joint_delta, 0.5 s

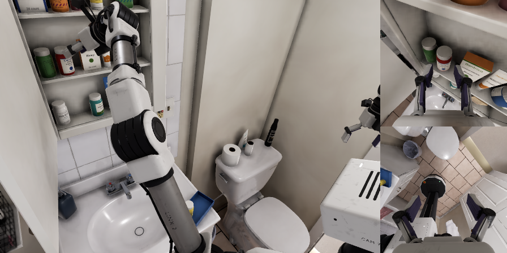R joints 156 0 71 0 -85 0, 563 -248 1362, 0 0 -100, 0 -100 0, 96. L joints 167 30 43 -76 -77 45, 452 739 1608, 21 82 -53, 97 -25 0, 47. Torso joints 733. Camera -179 289 1867, 80 10 -60, 17 -98 7

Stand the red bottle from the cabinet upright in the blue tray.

L458533429491578449497
